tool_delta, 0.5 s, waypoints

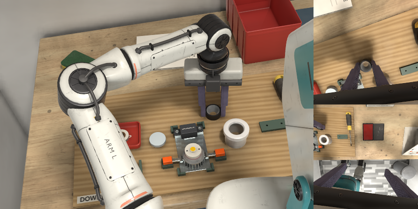R 368 608 493, 0 100 0, 100 0 -6, 128. L 54 842 666, 0 100 0, 100 0 -8, 38. Camera 871, -8 77 64, 99 11 0

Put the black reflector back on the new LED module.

R500499500500500500500 L489491440500500499490
